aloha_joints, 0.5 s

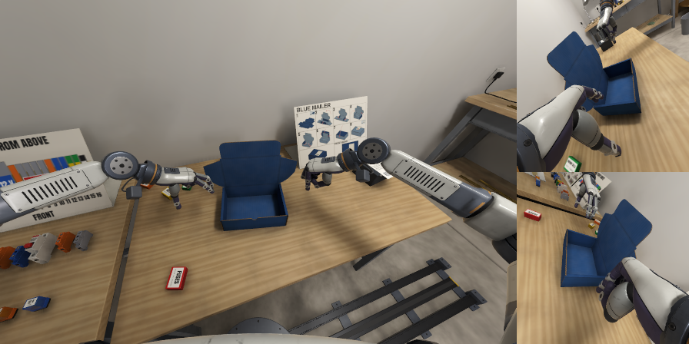R joints 60 58 -63 103 103 -56 -29, 517 -175 155, -6 19 -98, 42 89 14, 0, tips 21 44 80, 18 47 124, 6 43 74, -10 40 66, -22 39 60. L joints 78 71 -90 113 110 -42 -30, 477 209 152, -4 -19 -98, -50 85 -14, 96, tips 16 11 123, 23 -103 125, 6 -105 125, -10 -40 66, -22 -39 59. Torso joints 682. Base. Head 0 45. Camera 132 0 616, 71 0 -71, 0 -100 0
[1.367, 1.238, -1.565, 1.964, 1.916, -0.736, -0.515, 1.00, 0.016, 0.011, 0.123, 0.023, -0.103, 0.125, 0.006, -0.105, 0.125, -0.010, -0.040, 0.066, -0.022, -0.039, 0.059, 1.039, 1.014, -1.094, 1.799, 1.791, -0.986, -0.515, 0.00, 0.021, 0.044, 0.080, 0.018, 0.047, 0.124, 0.006, 0.043, 0.074, -0.010, 0.040, 0.066, -0.022, 0.039, 0.060, 0.682, 0.000, 0.000, 0.000, -0.001, 0.786]

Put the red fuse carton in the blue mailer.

[1.236, 1.239, -1.463, 1.926, 2.199, -1.107, -1.349, 0.90, 0.015, 0.004, 0.124, 0.023, -0.098, 0.125, 0.006, -0.098, 0.125, -0.010, -0.040, 0.067, -0.022, -0.038, 0.060, 1.038, 1.014, -1.094, 1.798, 1.791, -0.986, -0.515, 0.00, 0.021, 0.044, 0.080, 0.018, 0.048, 0.124, 0.006, 0.043, 0.074, -0.010, 0.040, 0.066, -0.022, 0.039, 0.060, 0.682, 0.000, 0.000, 0.000, -0.002, 0.785]
